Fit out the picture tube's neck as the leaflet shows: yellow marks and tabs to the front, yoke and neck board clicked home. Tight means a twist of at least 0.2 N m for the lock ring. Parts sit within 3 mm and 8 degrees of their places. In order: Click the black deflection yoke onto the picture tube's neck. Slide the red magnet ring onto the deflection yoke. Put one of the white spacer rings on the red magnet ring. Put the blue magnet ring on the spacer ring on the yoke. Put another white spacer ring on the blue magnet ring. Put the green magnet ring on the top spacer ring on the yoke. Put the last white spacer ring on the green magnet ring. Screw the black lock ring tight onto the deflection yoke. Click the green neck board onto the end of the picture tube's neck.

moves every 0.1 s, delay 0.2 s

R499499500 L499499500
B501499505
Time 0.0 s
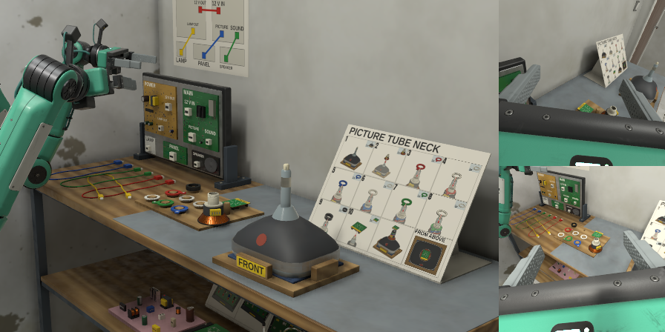C514 R428557625526522594596482478110e368623558 L428560783597510477476502403110e338639784

B505496518
B511493535
R500500501 L500500501 B516491551
B520489562
B521487567
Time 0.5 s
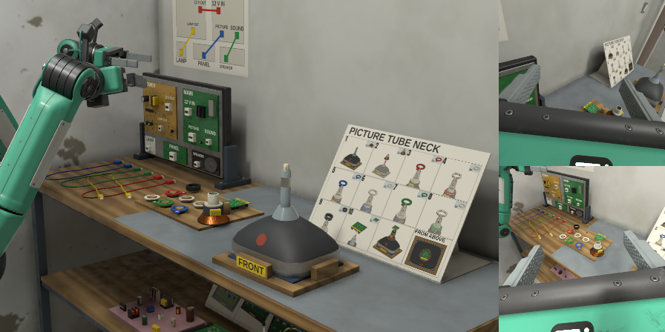C514 R434556632519522596597482485110e377623560 L424560789598510484483502401110e335639785

B522487570
B520488565
B517490555
B512492541
B507496525
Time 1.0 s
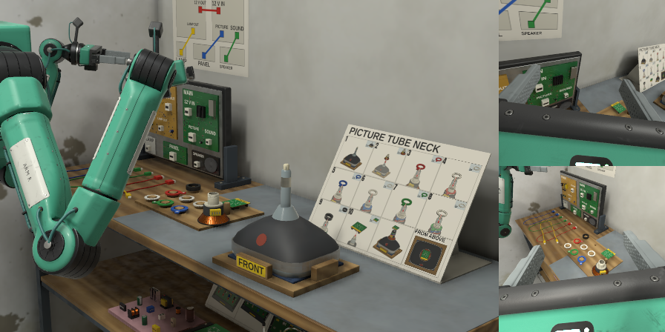C514 R455557661496522597598482508110e415623577 L408560811599510507507502400110e322639785

hold
hold
hold
hold
hold
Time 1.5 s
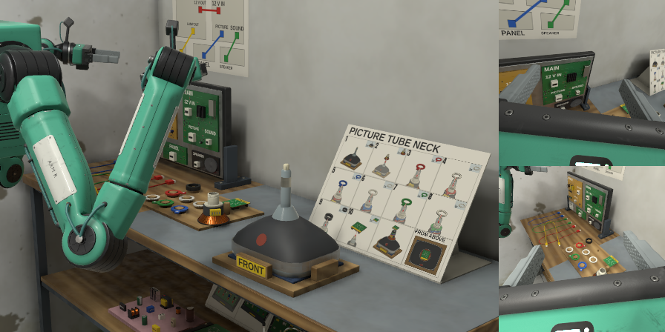C514 R458556668490522597597482514110e426624584 L401560815599510513513502401110e317639785

hold
hold
R500505505
R502512511499500500500
R505520519495501502500
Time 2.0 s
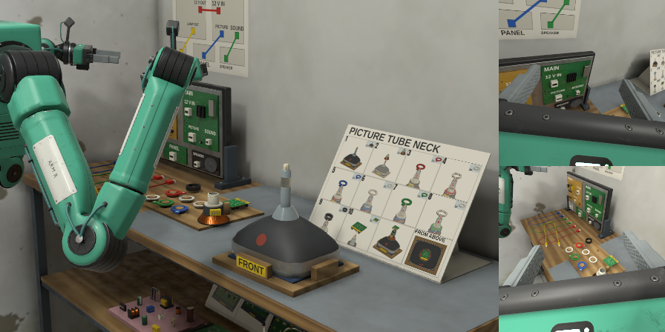C514 R458557669490522597597482514110e426624584 L402560816599510513513502401110e317639785

R507526525492502504500
R507529527488504505500
R507529526485505506460
R507528525483506506460
R507527523483507506460
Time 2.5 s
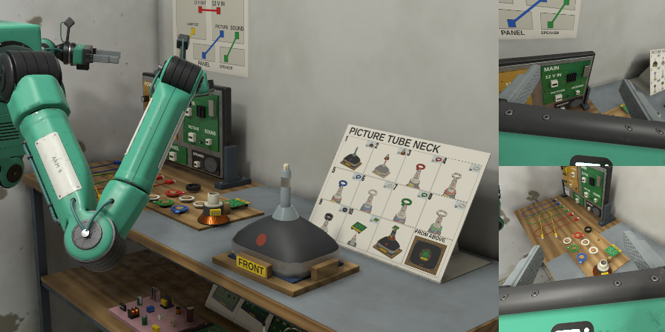C514 R462569680492535593599490512110e427622583 L402560816599510513513502401110e317639785

R507527523483508506471
R507527523484508506500
R507527523484509505500
R507527522484509505500e534471509
R507527521484510504500e533480519
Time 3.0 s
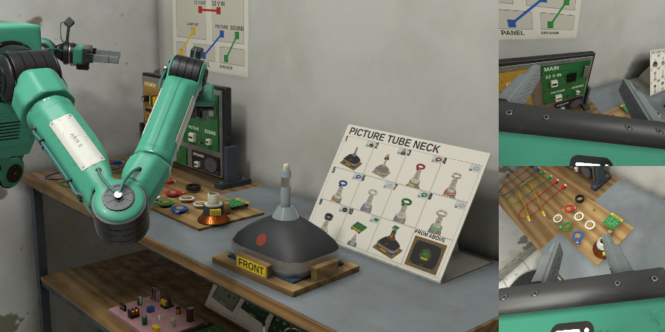C514 R466585693497561579600503501056e441606577 L402560816599510513513502401110e317639785

R507528522484510504500e531492530
R507527521485511503500e527503538
R507527521485511503500
R506528521485511502500
R506528521485511501500
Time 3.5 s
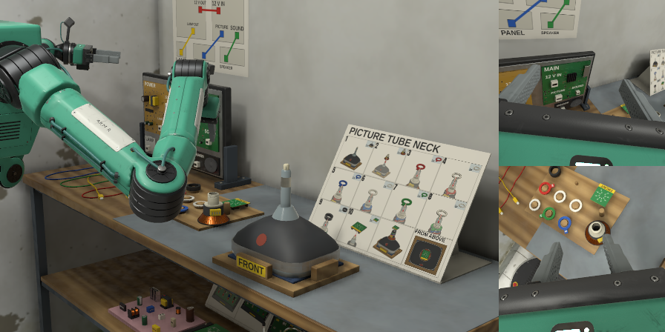C514 R470601706505582557597508479056e459599593 L402560816599510513513502401110e317639785

R506531521485512501500
R507533521486512500500
R506535520489509500500
R505534518493506500500
R504529513496504500500
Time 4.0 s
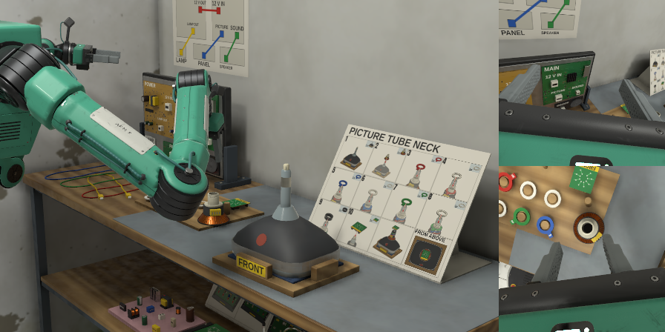C514 R474618717513594532591502459056e464606615 L402560816599510513513502401110e317639785

R502521508
R500510504
hold
hold
hold
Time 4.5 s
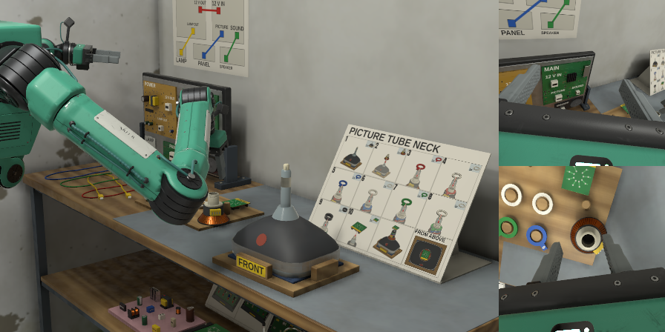C514 R475628721513595528590500456056e463610619 L402560816599510513513502401110e317639785

hold
hold
R499498499
hold
R499498499
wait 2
R500506499
R502514497
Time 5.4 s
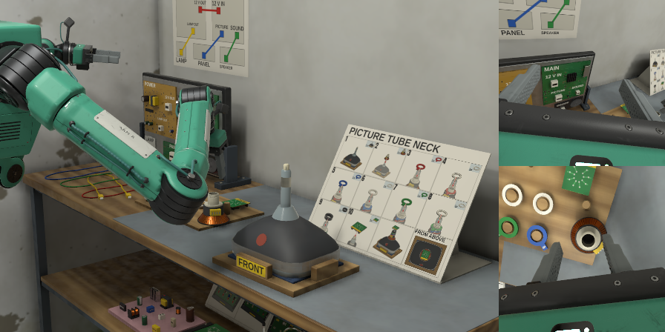C514 R475627721514595529590500456056e463610619 L402560816599510513513502401110e317639785

R503524496
R503529497500500499500
R501527498
R500522499
R499514500
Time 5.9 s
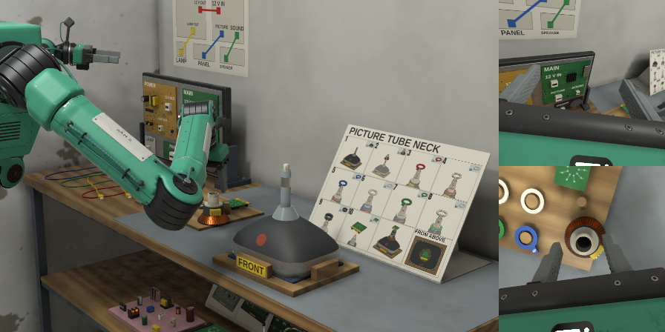C514 R477639720514595528590500456056e460612615 L402560816599510513513502401110e317639785

R499510500
R499504499
hold
hold
R499499500500500500460
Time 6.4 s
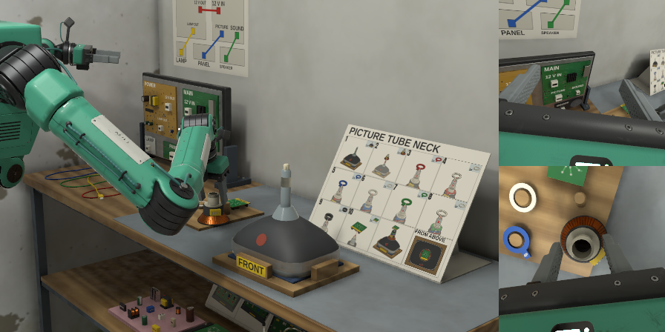C514 R477644720514595528590500456056e458614614 L402560816599510513513502401110e317639785

R499499500500500500460
R499499500500500500460
R499499500500500500471
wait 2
R500494499
R500487499
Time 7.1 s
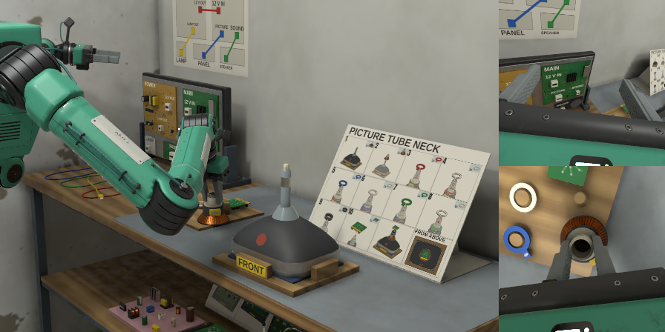C514 R477644720514595528590500456029e458614614 L402560816599510513513502401110e317639785

R499476500
R499467499e507494508
R500457496500502500500
R501450492500504500500
R504446485500508500500
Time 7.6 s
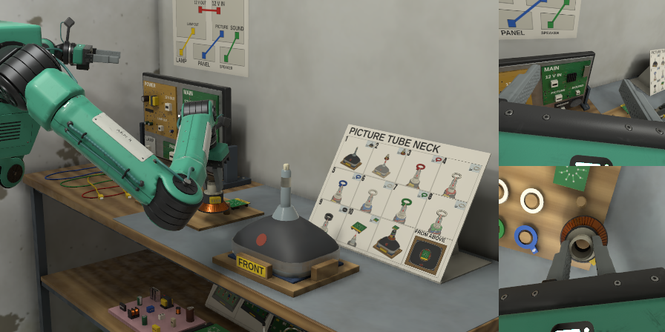C514 R477634719514595528590500456029e460612616 L402560816599510513513502401110e317639785

R506448479500513500500e515475495
R509452471500517500500e518461482
R510457466500518500500e518449470
R512460460500520500500e512450465
R513464458500520500500e504457464
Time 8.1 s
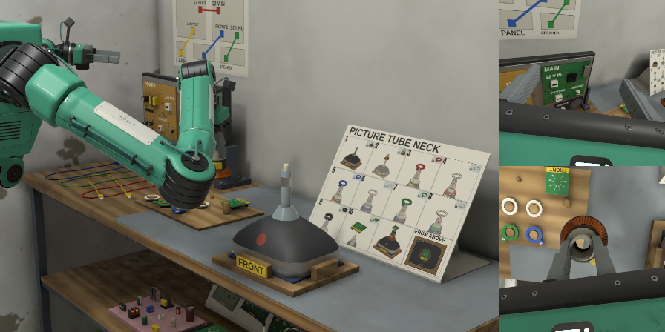C514 R480609709520595525579500438029e468599614 L402560816599510513513502401110e317639784

R514469456500519500500e498461462
R514471454500519500500e493467463
R514474452500520500500e488474463
R515476452500519500500e485475464
R515479451500519500500e482473464
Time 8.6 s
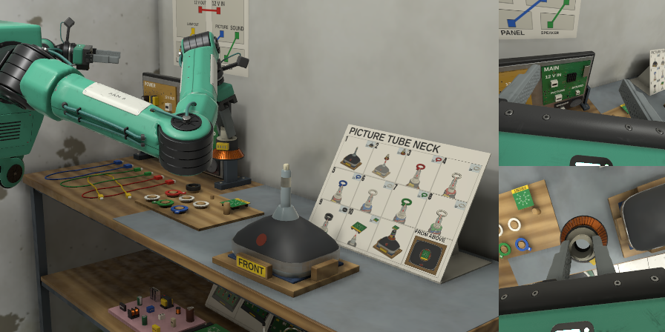C514 R489590684528595516549500413029e468574590 L402560816599510513513502401110e317639785

R516481450500519500500e479471464
R516485448499519500500e475467463
R516488448500517500500
R515493450500512500500
R513497456499507500500
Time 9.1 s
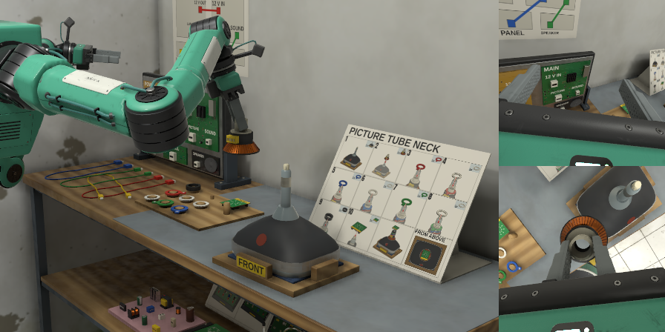C514 R497583661531595506521500402029e459561574 L402560815599510513513502401110e317639785

R509499466499504500500
R506500477
R503500488
hold
hold
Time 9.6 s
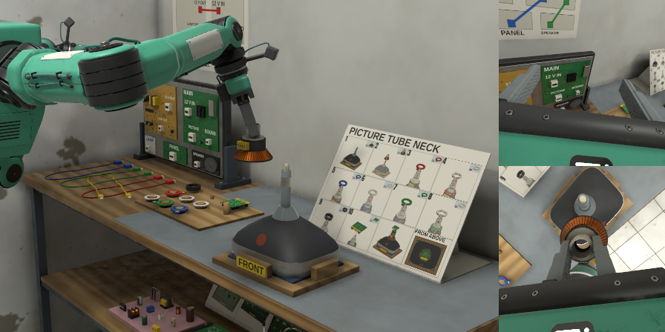C514 R503582643531595503511500401029e443541559 L402560815599510513513502401110e317639784

hold
hold
hold
R497498501
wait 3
R505498500
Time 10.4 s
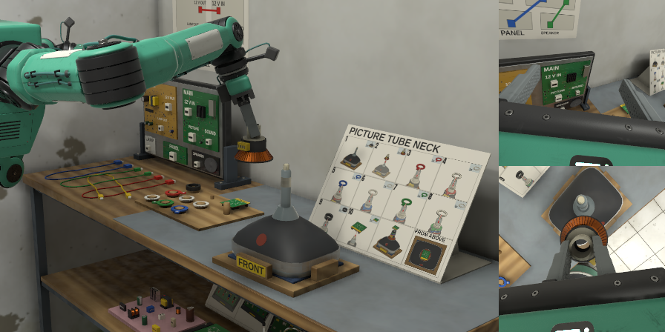C514 R503583642531595503511500401029e442540559 L402560815599510513513502401110e317639784

R513498501
R522499501500501499500
R528500501
R529504501500501500500
R526509501500501500500
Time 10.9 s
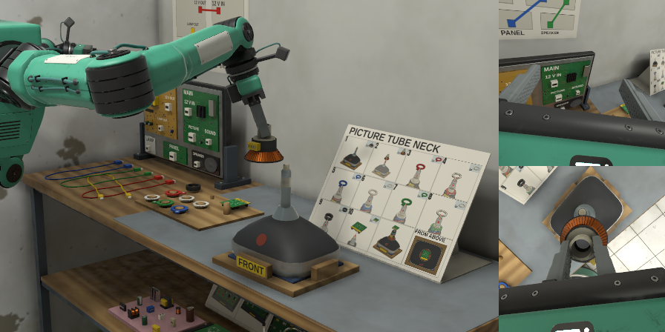C514 R510583643532595503510500401029e446544561 L402560815599510513513502401110e317639784

R516517501
R507524500
R500528499
R498529500
R498530501
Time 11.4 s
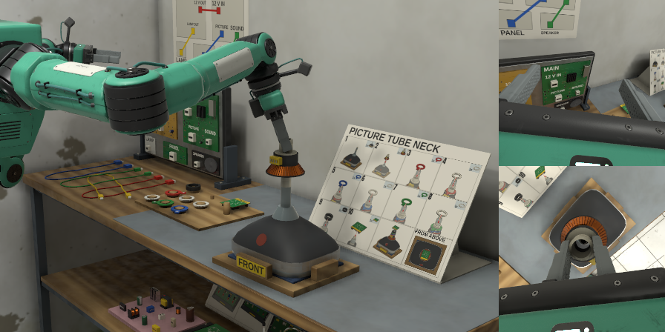C514 R520594643531595503509500400029e451551565 L402560815599510513513502401110e317639784

R497530501
R497527500
R497523501
R497517501
R497512501
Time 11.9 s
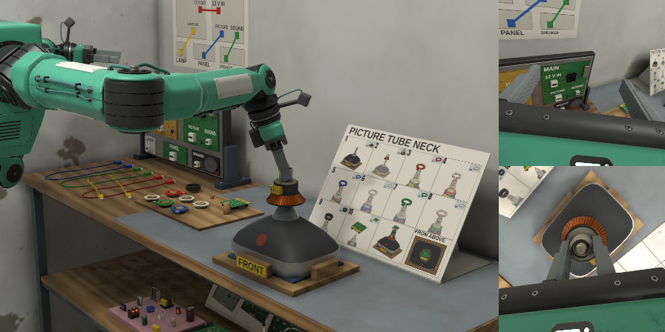C514 R521609643532595502509500400029e450552565 L402560815599510513513502401110e317639784

R497507501
R497505501
R497503501
R497503501
R497504501
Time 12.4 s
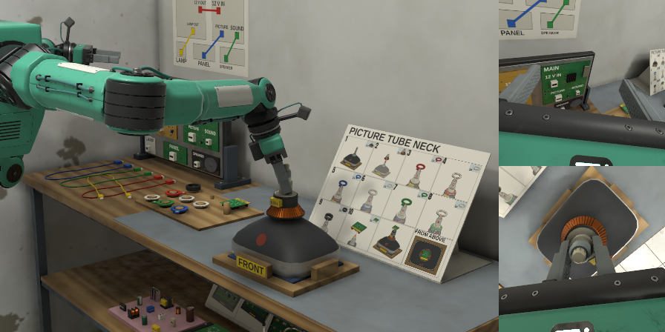C514 R521614643532595502509500400029e451553565 L402560815599510513513502401110e317639784

R497506501
R497508501
R497510501
R497512501
R497514501
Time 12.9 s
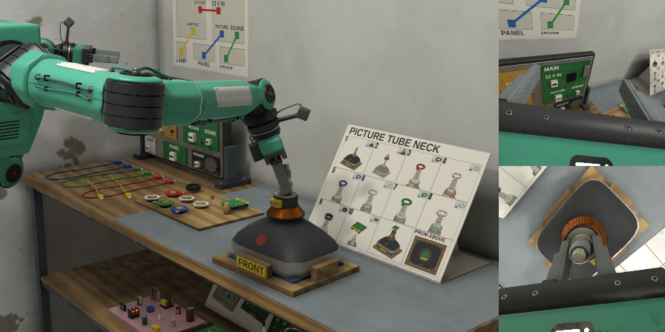C514 R521614643533594502509500400029e451553565 L402560816599510513513502401110e317639784

hold
hold
hold
R496507501
R496501501
R496498501
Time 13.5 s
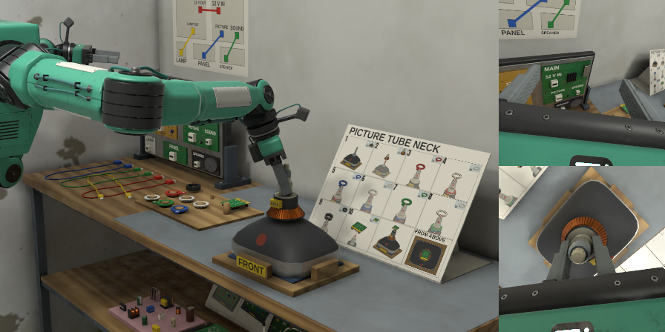C514 R521615643534594502508500400029e451553565 L402560816599510513513502401110e317639784

R496495501
hold
hold
R497497500500500500500
hold
hold
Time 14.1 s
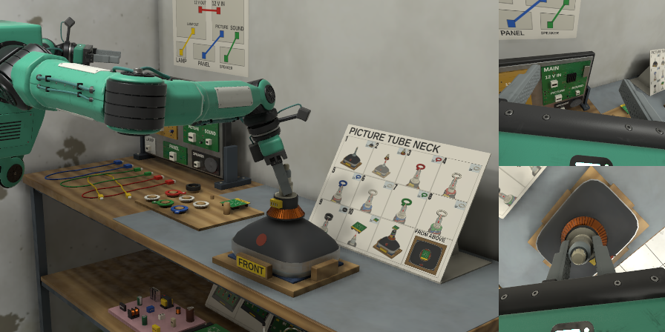C514 R521615643533594502508499400029e451553565 L402560815599510513513502401110e317639785

hold
R497498500500500500530
hold
R498498500
hold
hold
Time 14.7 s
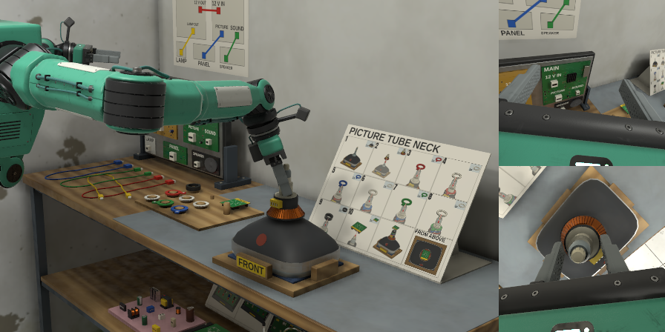C514 R520614643533594502508499400059e450552565 L402560815599510513513502401110e317639784

hold
hold
R498489501501499501500
R498478501
R498466501
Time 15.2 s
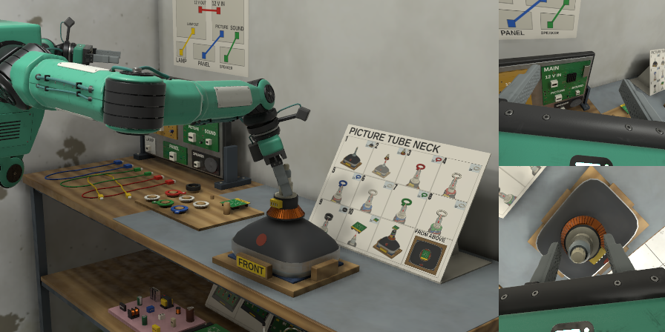C514 R520614643532595502509500400059e450552565 L402560815599510513513502401110e317639784

R497460503
R492462512500498500500
R486472524499496500500
R479486538500492500500
R473498549500487499500
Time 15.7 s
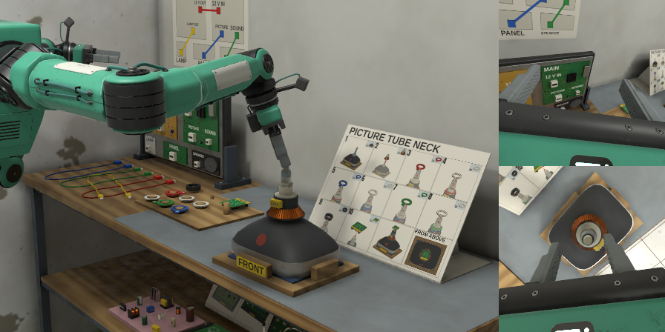C514 R517596648531595504512500401059e452554566 L402560815599510513513502401110e317639784

R469506553500481499500
R469508553500477500500
R470509552500474500500
R471510550501474499500
R471510550501473499500
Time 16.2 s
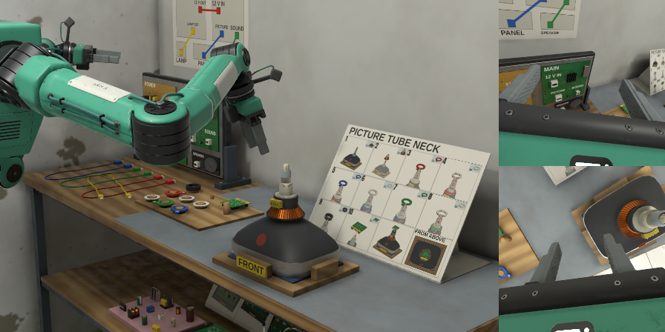C514 R505598672529595513541500409059e460568577 L402560816599510513513502401110e317639784

R471509550501473500500
R471509550501473500500
R471509549500474500500
R470510549500474500500
R470509550501473500500
